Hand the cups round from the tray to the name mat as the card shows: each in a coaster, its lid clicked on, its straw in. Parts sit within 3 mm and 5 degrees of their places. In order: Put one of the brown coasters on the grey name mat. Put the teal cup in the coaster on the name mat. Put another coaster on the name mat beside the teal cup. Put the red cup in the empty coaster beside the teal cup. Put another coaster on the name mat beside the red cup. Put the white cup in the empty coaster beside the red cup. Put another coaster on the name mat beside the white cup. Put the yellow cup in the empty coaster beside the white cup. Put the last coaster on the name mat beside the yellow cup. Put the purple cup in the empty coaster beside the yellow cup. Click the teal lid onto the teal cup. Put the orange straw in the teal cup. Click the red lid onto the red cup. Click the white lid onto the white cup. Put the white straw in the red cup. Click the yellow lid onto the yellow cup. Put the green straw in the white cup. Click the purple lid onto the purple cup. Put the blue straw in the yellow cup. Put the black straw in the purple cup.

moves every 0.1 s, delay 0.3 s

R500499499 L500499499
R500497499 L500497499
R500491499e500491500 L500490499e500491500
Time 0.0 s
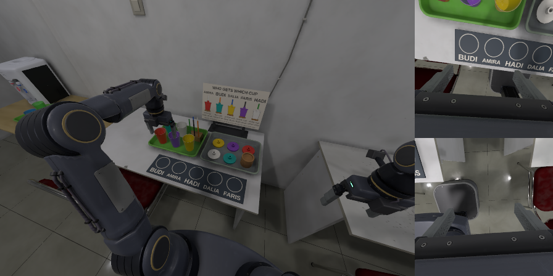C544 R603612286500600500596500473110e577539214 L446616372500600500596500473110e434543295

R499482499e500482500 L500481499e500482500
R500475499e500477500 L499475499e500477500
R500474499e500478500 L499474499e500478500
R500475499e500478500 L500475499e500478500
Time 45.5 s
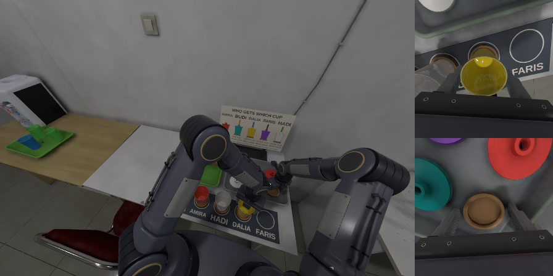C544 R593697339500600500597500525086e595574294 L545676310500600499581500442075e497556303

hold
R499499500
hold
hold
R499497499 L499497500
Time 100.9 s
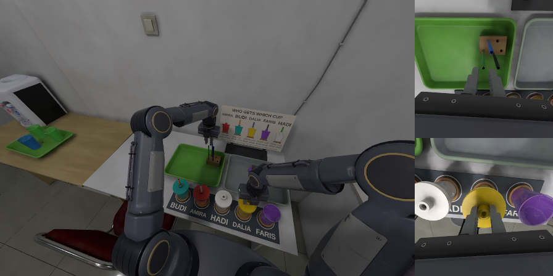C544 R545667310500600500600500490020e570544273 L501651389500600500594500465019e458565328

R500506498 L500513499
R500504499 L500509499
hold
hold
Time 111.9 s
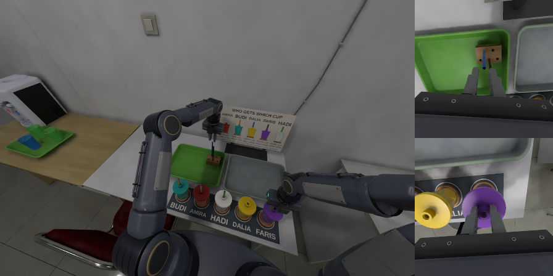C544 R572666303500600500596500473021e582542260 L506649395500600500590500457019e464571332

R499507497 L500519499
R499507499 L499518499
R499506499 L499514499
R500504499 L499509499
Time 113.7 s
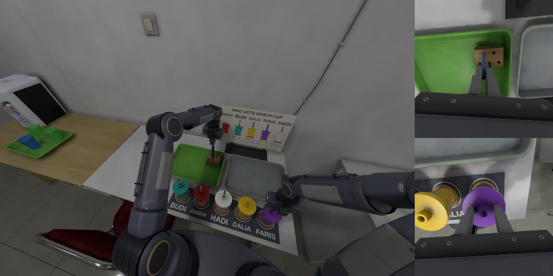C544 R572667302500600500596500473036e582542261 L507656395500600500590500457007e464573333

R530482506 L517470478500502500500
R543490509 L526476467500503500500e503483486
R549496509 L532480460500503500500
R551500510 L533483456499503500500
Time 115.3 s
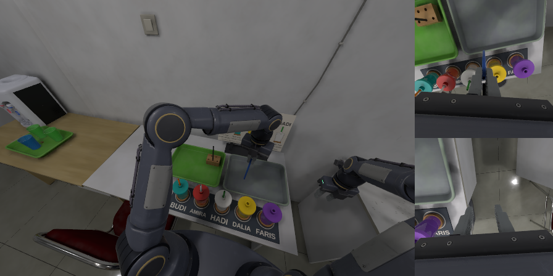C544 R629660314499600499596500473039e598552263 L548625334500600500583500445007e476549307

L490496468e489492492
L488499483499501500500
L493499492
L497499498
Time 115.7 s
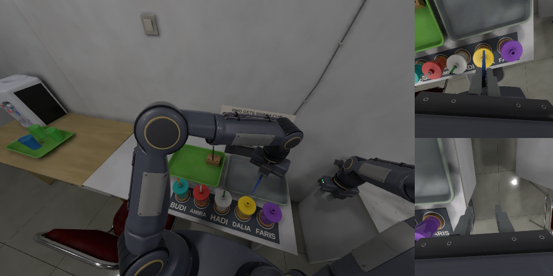C544 R629660315500600500596500473039e598552263 L549623315500600500582500442007e474545301

hold
hold
hold
hold
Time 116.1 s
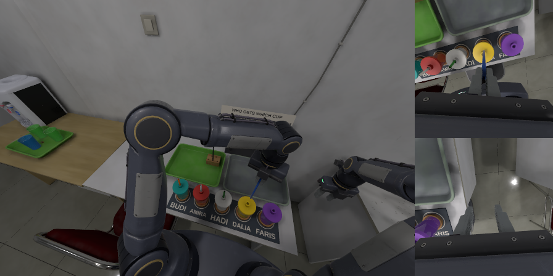C544 R629661315500600500596500473039e598552263 L548623314500600499581500442007e473544300

R498499500 L497500499
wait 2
R498499499 L499499500
hold
L498500498
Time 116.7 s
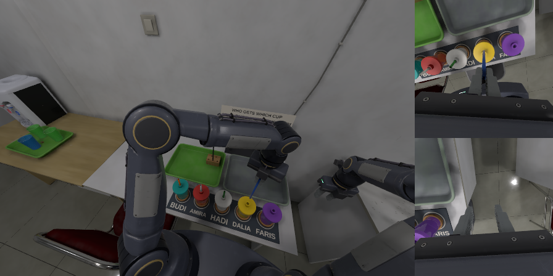C544 R629660315500600500596500473039e598552263 L547623314500600499581500442007e473544300

L495504493
L492508488
L493510489
L496510493
L498512497
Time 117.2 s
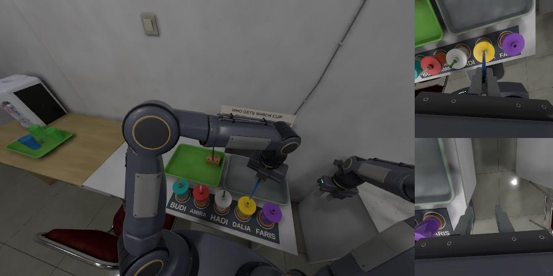C544 R629660315500600500596500473039e598551263 L546625311500600500581500442007e472543299

L498515499
L499520500
L499526499
L499535499
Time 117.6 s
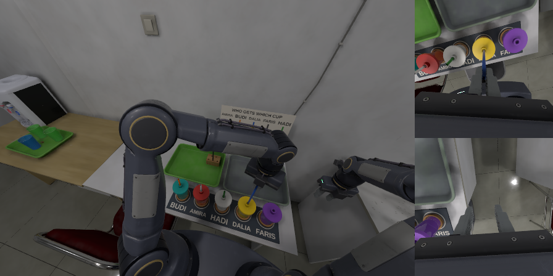C544 R629660315500600500596500473039e598551263 L545629310500600500581500442007e473544300

L498541499
L498542500
L499536499
L499526499
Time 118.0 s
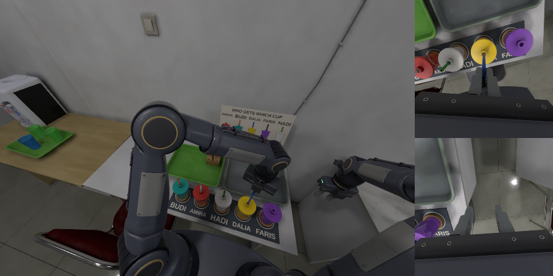C544 R629660315500600500596500473039e598551263 L545642310499600499581500442007e478547303

L499516499
L498508500
L498504500501500500512
hold
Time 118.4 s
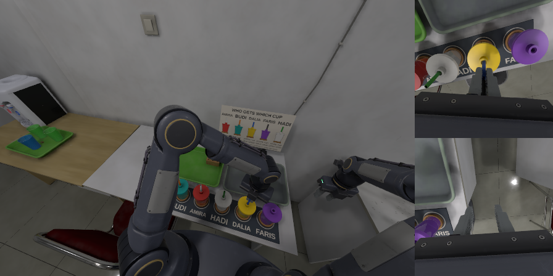C544 R629660315500600500596500473039e598551263 L545656310499600499581500442007e483550305

hold
hold
hold
hold
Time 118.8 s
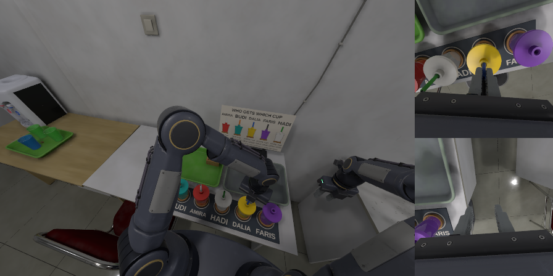C544 R629660315500600500596500473039e598551263 L545658310499600500581500442007e484550306

L499497499
L499487499
L499476499
L498469502500500499500
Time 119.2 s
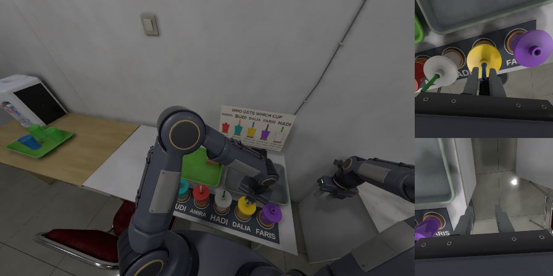C544 R629660315500600500596500473039e598551263 L545658310499600500581501442019e483550305

L495469507
L488475521500499500500
L482482536e479500510
L477489546499498500500
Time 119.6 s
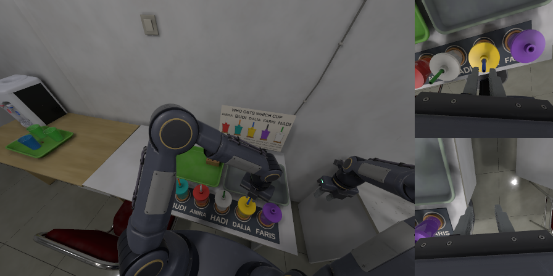C544 R629660315500600500596500473039e598551263 L544646311500600500581500442019e477547303

L475494549500498500500
L474498549
L474499550500499500500
L475500549500498500500
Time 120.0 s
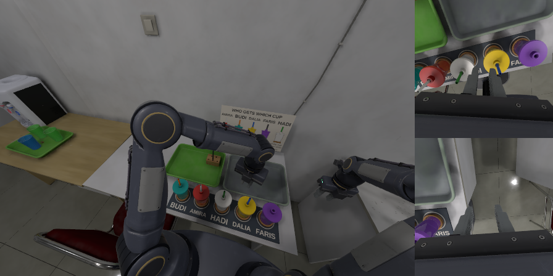C544 R629661315500600500596500473039e598551263 L537641326500600499582499443019e469547307

L474502550
L474503550501498500500
L474504550
L475505549500498500500
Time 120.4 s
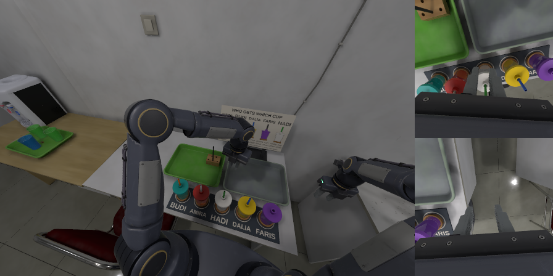C544 R629661315500600500596500473039e598551263 L526641350500600499584500445019e464551313

L475507550
L476508547501499500500
L477510544501498500500
L482512534
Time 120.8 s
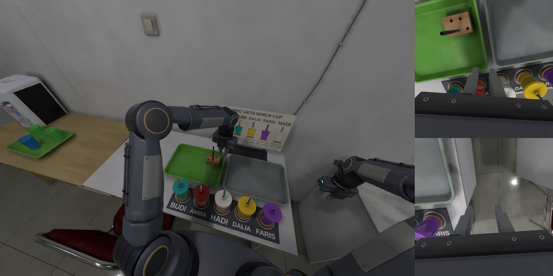C544 R629661315500600500596500473039e598551263 L515644371500600499585499447019e462557321

L489512521
L494507510
hold
hold
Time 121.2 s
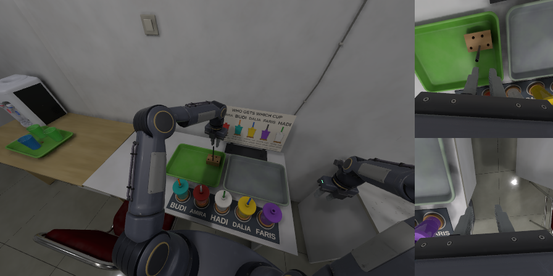C544 R629661314500600500596500473039e598551262 L508649385500600499586500449019e461565328

hold
hold
hold
hold
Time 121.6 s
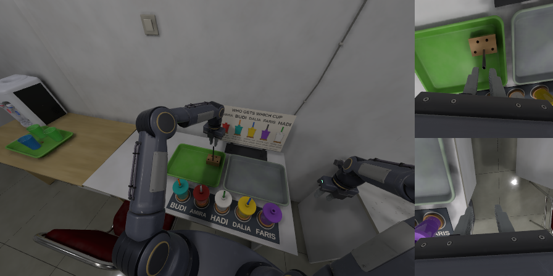C544 R629660314500600500596500473039e598551262 L508649386500600500586500449019e461565328

L500499499
hold
L500500499
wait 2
L499506499
L498514499
L498519499
L499518499
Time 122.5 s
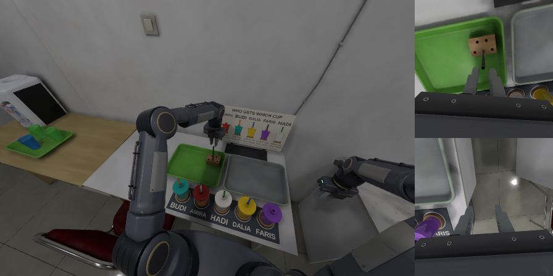C544 R629660314500600500596500473039e598551263 L508650386500600500586500449019e462565328

L499514499
L499509499
hold
L499501499
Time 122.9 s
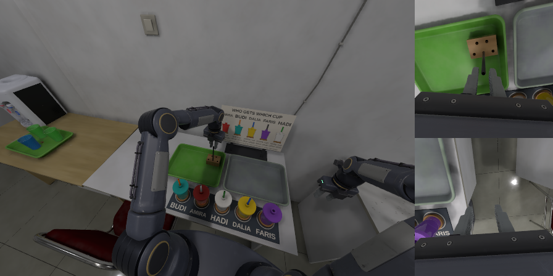C544 R629661314500600500596500473039e598551263 L508657386500600500586500449019e462568330

hold
L499499500500500500481
hold
hold
hold
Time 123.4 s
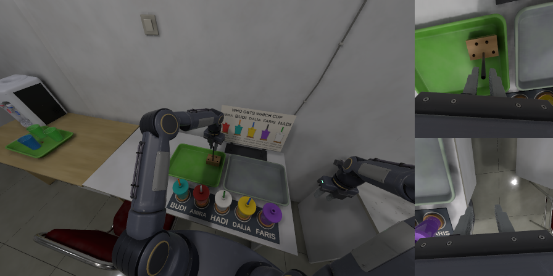C544 R629660314500600500596500473039e598551263 L508659386500600500586500449019e462568330

hold
hold
L499493499
L499482499
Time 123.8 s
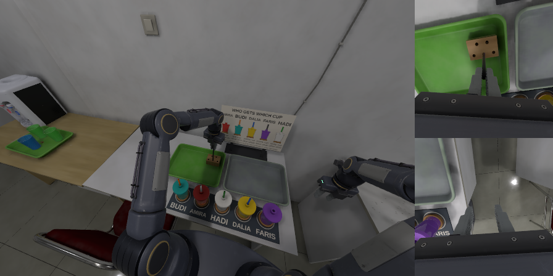C544 R629661314500600500596500473039e598551263 L508659386500600500586500449007e462568330

L500470499e496493495
L500462498
L505463492
L514469481500501500500
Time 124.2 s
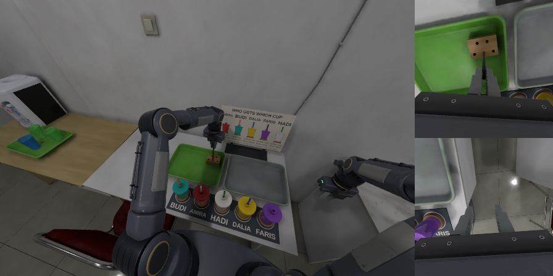C544 R629661314500600500596500473039e598551262 L508652386500600500586500449007e461566329

R500499499 L524477469500502500500
L530481462500503500500
L534484458500503500500
L534487457
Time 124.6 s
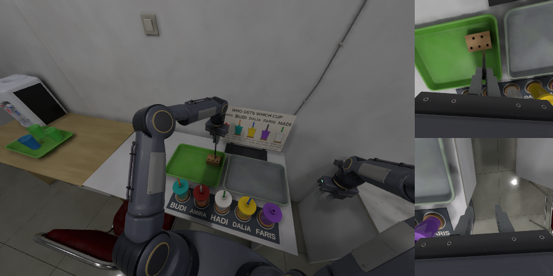C544 R629660314500600500596500473039e598551263 L513639379500600500585500448007e462560323

L533488457500502500500
L534488457499503500500
L534489457499503500500
L534490457500503500500
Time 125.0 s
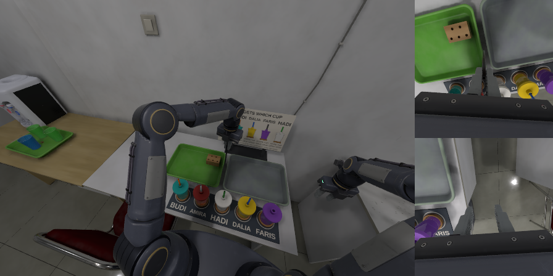C544 R629660314500600500596500473039e598551263 L530633360500600500583501444007e467554317

L534491456500503499500
L534491455500503499500
L534492456
L534492458500502500500
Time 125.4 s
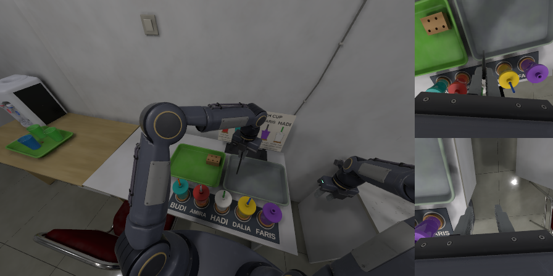C544 R629660315500600500596500473039e598551263 L542629344500600500581500441007e474551311

L534492457499503500500e524503491
L535492456500503500500e526504490
L534493457500503500500
L533493458500503499500
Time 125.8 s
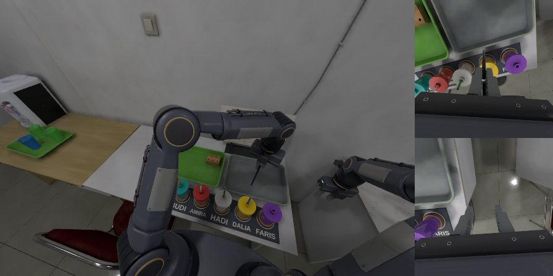C544 R629660315500600500596500473039e598551263 L559626324499600500578500438007e483551306

L528494463
L520495473500501499500
L512497482500501500500
L504498492
